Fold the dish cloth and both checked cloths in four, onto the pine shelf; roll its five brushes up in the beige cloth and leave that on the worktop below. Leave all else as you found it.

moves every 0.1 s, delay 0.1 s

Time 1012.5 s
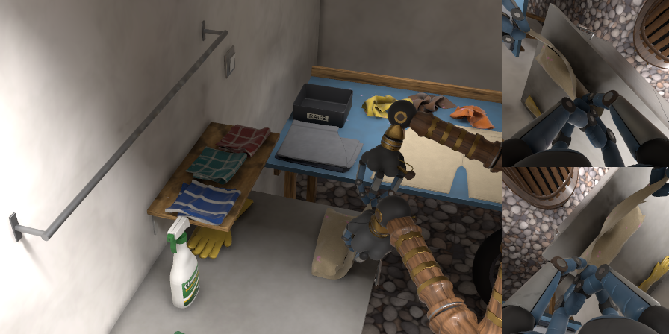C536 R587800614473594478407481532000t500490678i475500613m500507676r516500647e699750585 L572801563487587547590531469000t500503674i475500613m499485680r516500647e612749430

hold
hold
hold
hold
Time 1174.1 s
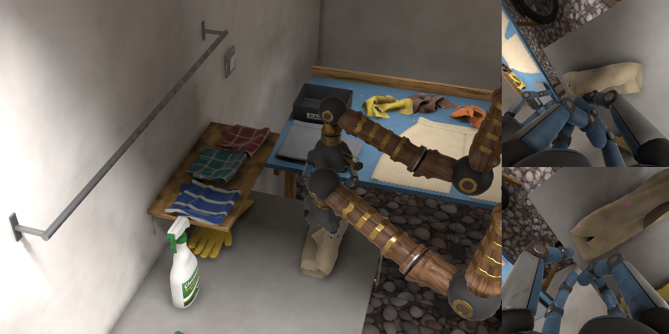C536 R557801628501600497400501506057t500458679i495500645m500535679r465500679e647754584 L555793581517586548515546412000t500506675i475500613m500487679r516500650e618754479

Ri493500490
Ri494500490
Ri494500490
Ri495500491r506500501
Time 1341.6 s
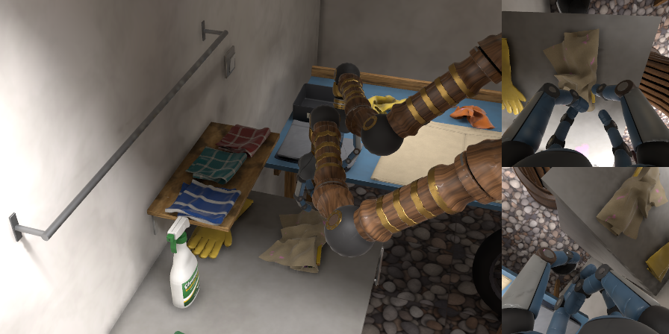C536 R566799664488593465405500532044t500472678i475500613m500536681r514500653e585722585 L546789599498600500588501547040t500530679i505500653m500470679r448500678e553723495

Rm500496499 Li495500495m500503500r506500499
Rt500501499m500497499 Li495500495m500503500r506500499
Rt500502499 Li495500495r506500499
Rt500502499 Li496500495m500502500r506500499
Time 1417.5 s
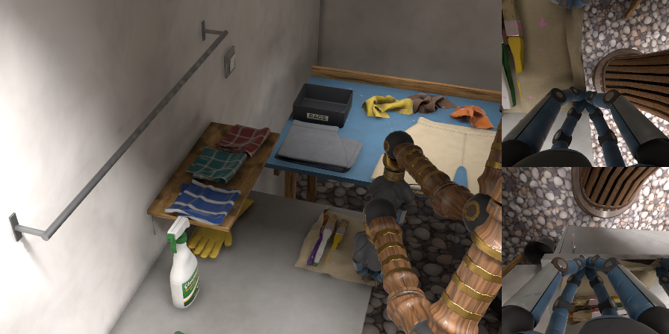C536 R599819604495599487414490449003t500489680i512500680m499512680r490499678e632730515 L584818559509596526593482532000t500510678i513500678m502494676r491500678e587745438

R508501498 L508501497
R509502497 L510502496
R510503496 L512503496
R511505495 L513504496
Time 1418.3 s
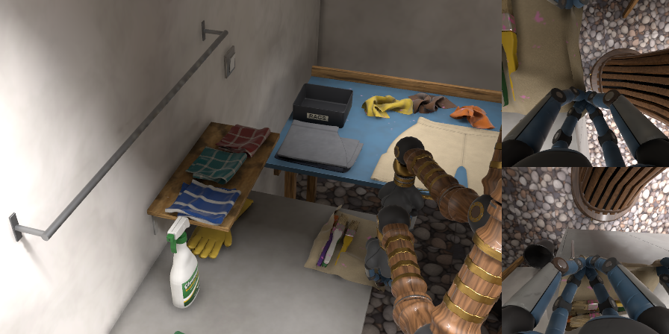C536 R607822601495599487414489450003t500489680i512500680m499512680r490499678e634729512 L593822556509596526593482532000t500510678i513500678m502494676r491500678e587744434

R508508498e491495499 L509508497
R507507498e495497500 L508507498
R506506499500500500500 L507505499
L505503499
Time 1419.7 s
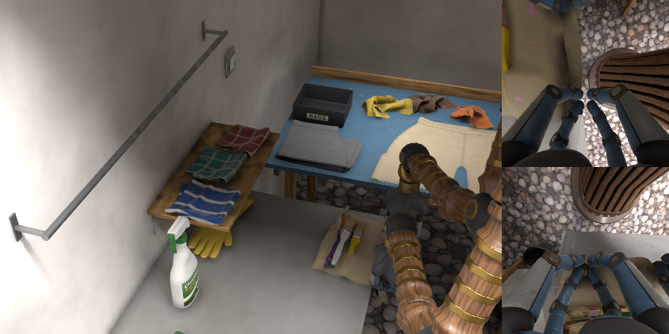C536 R610826600495599487414489450022t500479679i520500678m500520678r480500678e631727511 L597826554509596526593482532021t500521678i521500678m500480678r480500678e587744433

Rt500499500i502500501m500502501r498500501 Li501500500
hold
Rm500499500 Lt500499500
Rr501500500
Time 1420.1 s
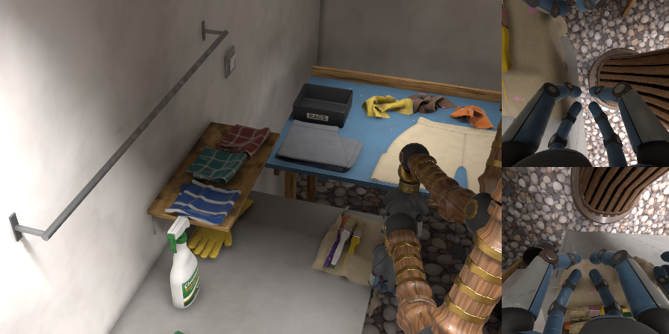C536 R610826600495599487414489450029t500476679i525500679m500525679r475500679e631727511 L597826554509596526593482532029t500524679i524500678m500476679r477500679e587744433

hold
hold
hold
hold
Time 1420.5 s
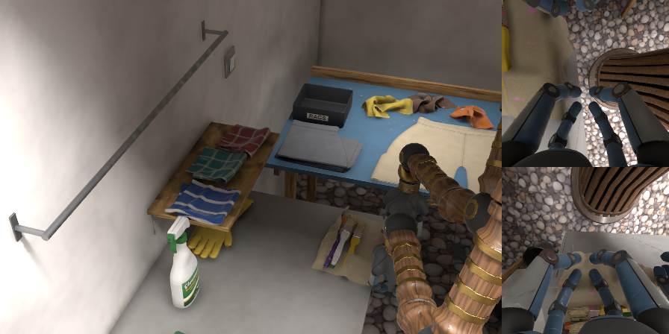C536 R610826600495599487414489450028t500476679i524500679m500524679r476500679e631727511 L597826554509596526593482532028t500524679i524500678m500476679r477500679e587744433

hold
hold
hold
hold
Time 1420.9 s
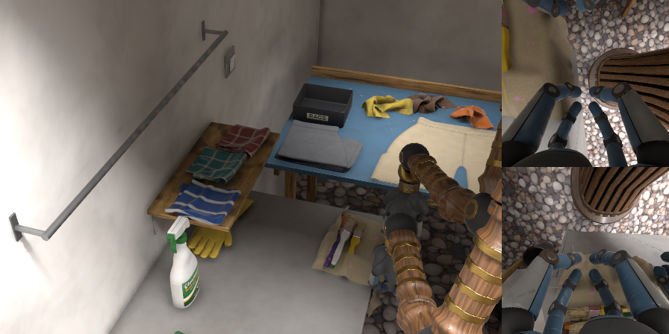C536 R610826600495599487414489450028t500476679i524500679m500524679r476500679e631727511 L597826554509596526593482532028t500524679i524500678m500476679r477500679e587744433

hold
hold
hold
hold
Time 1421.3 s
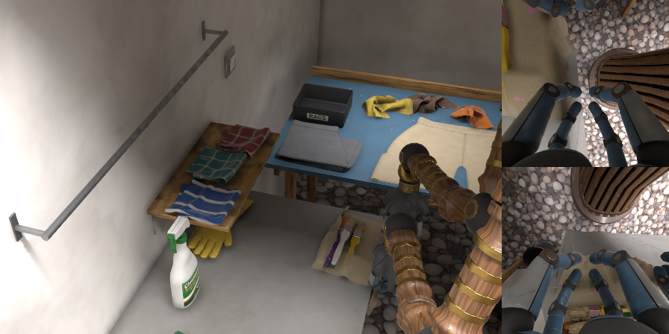C536 R610826600495599487414489450028t500476679i524500679m500524679r476500679e631727511 L597826554509596526593482532028t500524679i524500678m500476679r477500679e587744433

hold
hold
hold
hold
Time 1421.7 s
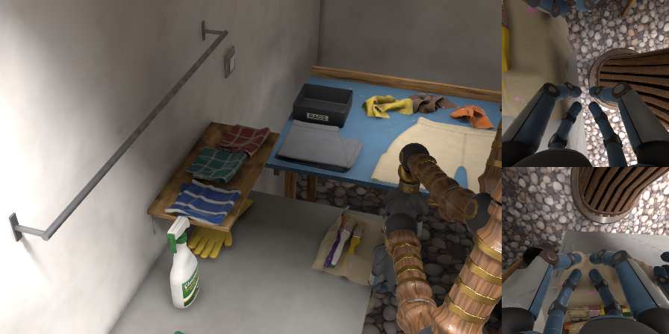C536 R610826600495599487414489450028t500476679i524500679m500524679r476500679e631727511 L597826554509596526593482532028t500524679i524500678m500476679r477500679e587744433

hold
hold
hold
hold
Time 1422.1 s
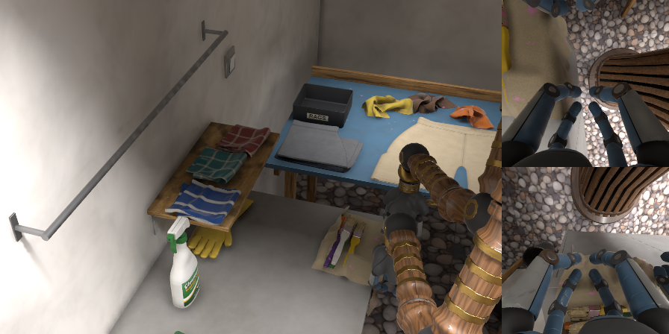C536 R610826600495599487414489450028t500476679i524500679m500524679r476500679e631727511 L597826554509596526593482532028t500524679i524500678m500476679r477500679e587744433

hold
hold
hold
hold
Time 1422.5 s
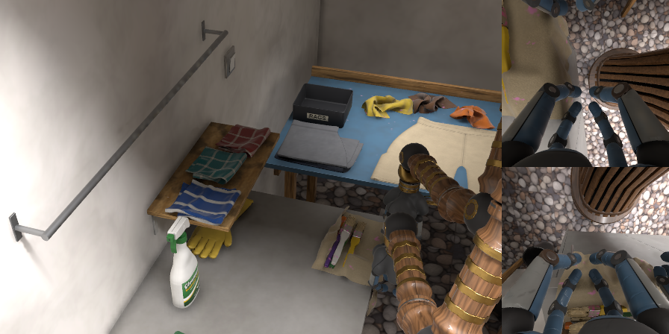C536 R610826600495599487414489450028t500476679i524500679m500524679r476500679e631727511 L597826554509596526593482532028t500524679i524500678m500476679r477500679e587744433

hold
hold
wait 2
R501493500500502500500t500503500i496500500m500497500r504500500 L500493500t500497500i498500500m500503500r504500500
R501485500500505500500t500509500i491500500m500491500r506500500 L500487499t500491500i492500500m500505500r505500500
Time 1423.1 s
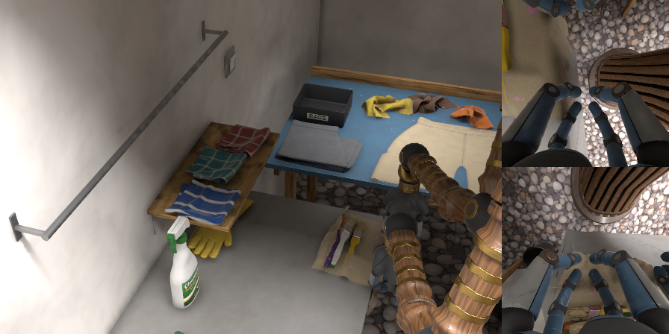C536 R610826600495599487414489450028t500476679i524500679m500524679r476500679e631727511 L597825554509596526593482532028t500524679i524500678m500476679r477500679e587744433

R500482500499507499500t500506500i494500500m500490500 L500484499t500495500i490500500m500505500r506500500
R498481499499507499500t500505500i494500500m500495500r506500500 L499483499t500495500i495500500m500505500r506500500
R497483499500508499500t500504500i495500500m500496500r506500500 L498486499t500496500i495500500m500505500r506500500
R496486500500509498500t500505497i492500496m500494496r508500496 L497489500t500499499i499500499m500502499r502500499
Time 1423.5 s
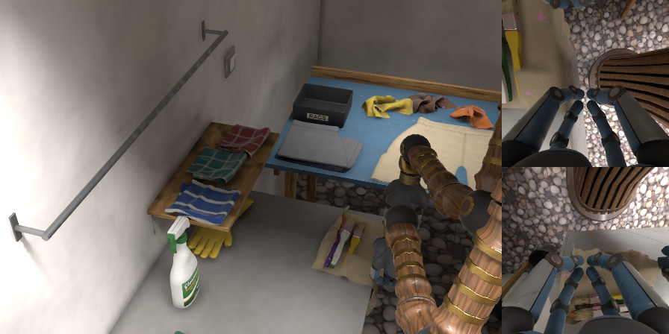C536 R609819599495599487410490458013t500483679i518500679m500516679r481500679e627723509 L596819554509596526593482532017t500517679i516500679m500481679r482500679e586743432

R493489500500509497500t500502500i497500499m500498500r503500499 L494491502499500500500t500494497i491500496m500508496r508500495
R490490502500510496500 L490493503t500499500i499500500m500503500r501500500
R487491502500511496500 L487494504499500501500t500497499i496500498m500505498r505500498
R484491502500511496500 L484495505498500501500t500498499i497500498r504500498
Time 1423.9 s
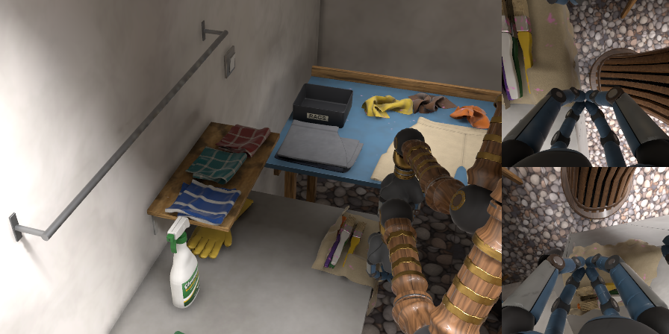C536 R605813599498599488404495474008t500486679i514500679m500514679r486500678e621719508 L592815554509596525593483532008t500513678i513500678m500486678r487500678e585743433

R482493503500511496500 L482496505t500500501i501500501m500500501r499500501
R482495503500511496500 L482497505t500501501m500499501
R483497502501511496500 L484499505499500501500
R484499502501511496500 L486500504
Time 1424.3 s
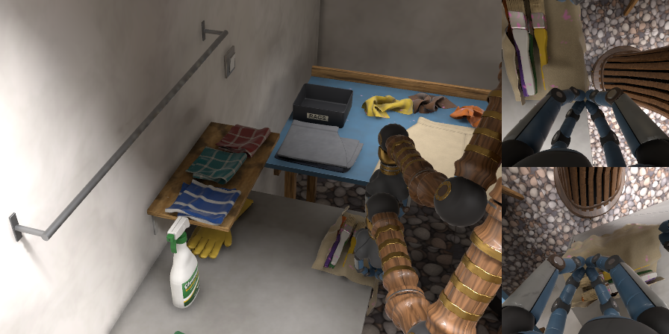C536 R598810600502599488401500489009t500486679i514500679m500514679r486500679e612715510 L584813556509597524593483532008t500514679i513500678m500486679r487500679e585744436

R484501502501511496500 L488501504
R485502502501510497500 L489503504
R486504501501509497500 L490505503
R487505502501509497500 L490506502
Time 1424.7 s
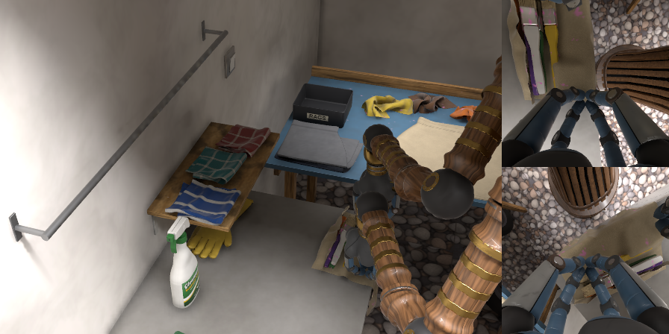C536 R591811601506599488400507505009t500486679i514500679m500514679r486500679e605711512 L578814558509597523593484532008t500514679i514500679m500486679r486500679e585745439

R488505501501508497500 L491505503
R489505501501507498500 L493505503
R491505502501506498500 L495505502
R493505501501505498500 L496504502
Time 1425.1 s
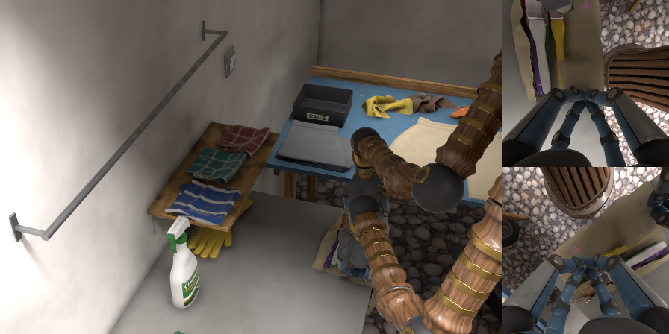C536 R585813602509599489402511518009t500486679i514500679m500514679r486500679e600709514 L574817559509597523593484532008t500514679i514500679m500486679r486500679e584745440

L498503501e504503503
R500500501 Le504502502
hold
hold
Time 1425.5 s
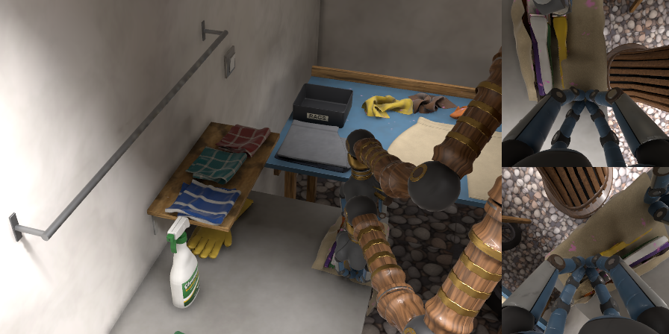C536 R582815602511599489403513523009t500486679i514500679m500514679r486500679e599709515 L572819559508597523593484533008t500514679i514500679m500486679r486500679e585746441

hold
R501502501 L502501502
R502504501 L502503502
R502505501 L502504502
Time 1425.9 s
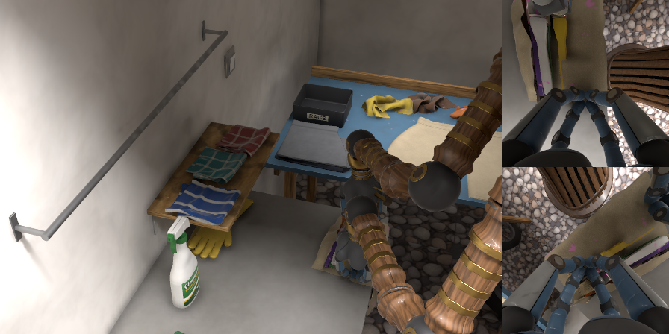C536 R582815602511599489403513522009t500486679i514500679m500514679r486500679e599709515 L572819559508597523593484533008t500514679i514500679m500486679r486500679e586746441

R502506501 L502504503
R502506501 L502504503
R502505502 L502504502
R502503501 L502503501
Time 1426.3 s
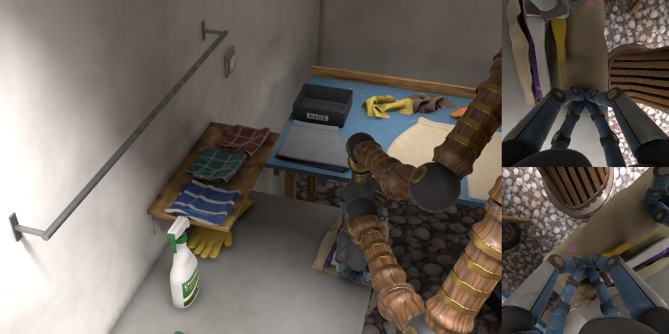C536 R583818602511599489403513522008t500486679i514500679m500514679r486500679e599710516 L573821560508597523593484533008t500514679i514500679m500486679r486500679e586746442

R502502501500501500500 L502501501
R501500501500500500500 L501499500
R501499500
Rm500502501 L501500501
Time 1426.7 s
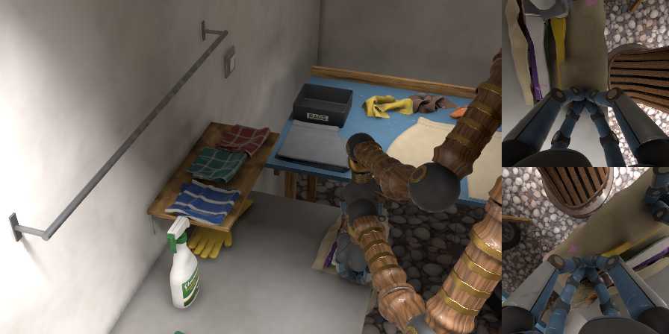C536 R583818603511599489403513522007t500486679i514500679m500512678r486500679e599711517 L573821560508597523593484533008t500514679i514500679m500486679r487500679e586746442

Rm500502501
Rm500502501
Rm500502501
Rm500502501 Lr499501500
hold
Rm500502501 Lr498501500
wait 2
Rm500502501 L501500500500499500500r499500501
hold
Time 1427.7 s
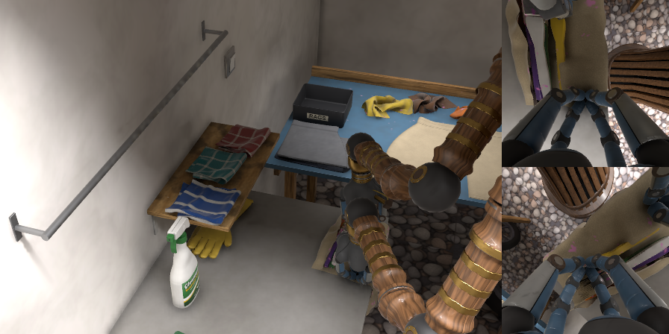C536 R583818603511599489403513522008t500486679i514500679m500514679r486500679e599710516 L573821560508597523593484533008t500514679i514500679m500486679r486500678e586746442

Lm500500501
Rm500502501
L502501501
L502501501r499499501
hold
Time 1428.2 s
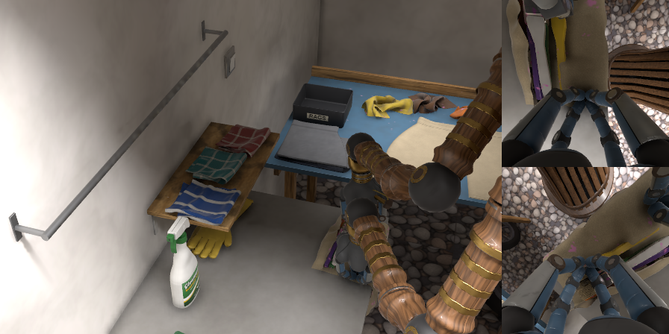C536 R583818603511599489403513522009t500486679i514500679m500514679r486500679e599710516 L573821560508597523593484533007t500514679i514500679m500487679r486500679e587746442

hold
R502501502 Lm499499500
R503501503 Lm499498500
R503501504500501500500
R503501505
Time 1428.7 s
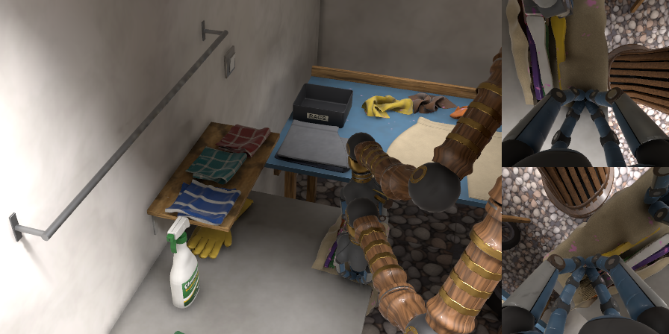C536 R583818603510599489403513522008t500486679i514500679m501514679r486500679e599711517 L573821560508597523593484533008t500514679i514500679m500487679r487500679e587746442

R504500506
R504500507
R504501507m498502501 Lr498499502
R504501507
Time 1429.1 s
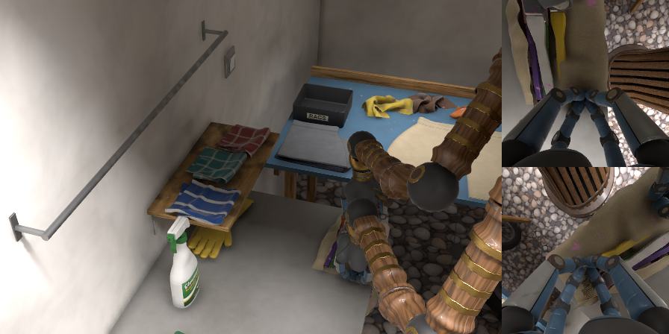C536 R584818605510599489404513523009t500486679i514500679m501514679r486500679e599712518 L573821560508597523593484533008t500514679i514500679m500486679r487500679e587746442

R504500507m498502501
R504500506 Lm500500501r497500501
R503501506 Lm500501500
R503501506
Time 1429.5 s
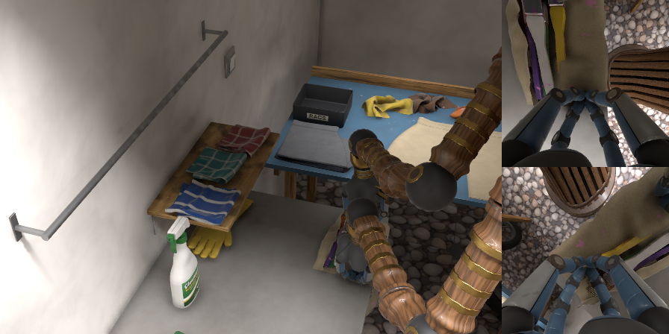C536 R585818608510599489404513523008t500486679i514500679m500514679r486500679e598713520 L573821560508597523593484533009t500514679i514500679m500486679r487500679e587746442

R503500505499500500500
R502500504 Lr497499501
hold
hold
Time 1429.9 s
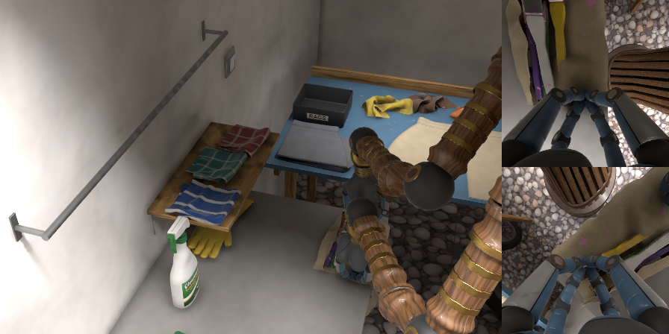C536 R586818609511599488404513523008t500486679i514500679m500514679r486500679e598714522 L573821560508597523593484533008t500514679i514500679m500487679r487500679e587746442

R502500500
Rm499502502 Lr497499502
hold
hold
R502501501 Lm501499501
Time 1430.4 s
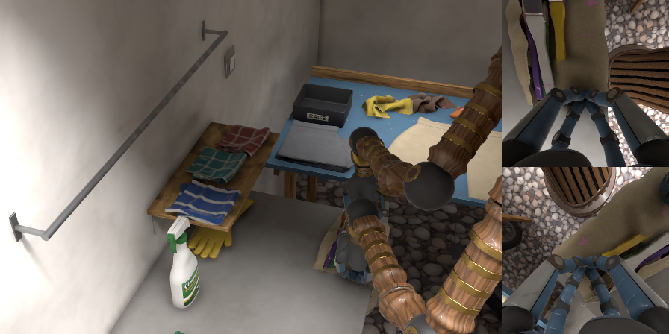C536 R586818610510599488404513523008t500486679i514500679m500514679r486500679e598714522 L573821560508597523593484533008t500514679i514500679m500487679r487500679e587746442

R502501503
R503501504m500502501 Lr496500502
R503501504
R504501505m499502500
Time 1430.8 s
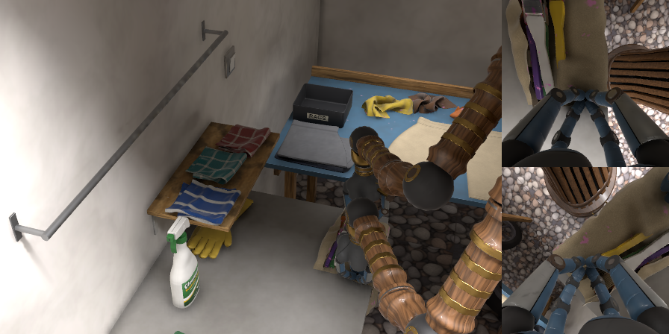C536 R586818610510599488404513523008t500486679i514500679m500514679r486500679e598714522 L573821560508597523593484533008t500514679i514500679m500487679r487500679e587746442

R504501506
R504501506
R503500506 Lm500498500
R503500506
